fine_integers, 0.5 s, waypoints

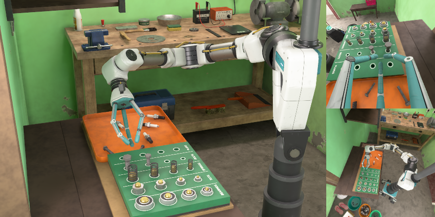R 545 22 103, -26 73 -64, 89 -8 -45, 20, tips 0 -16 200, 15 8 200, -15 8 200. Base. Camera 401 1334 825, 3 -91 -41, -100 -3 -1
54462,2206,10321,-18300,-13655,-3168,2037,0,-1630,19959,1464,802,19959,-1450,840,19958,0,0,0

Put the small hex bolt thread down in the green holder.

53312,-2653,9035,-15983,-21219,-4093,2059,0,-1652,19965,1493,825,19969,-1441,834,19963,3,-6,0
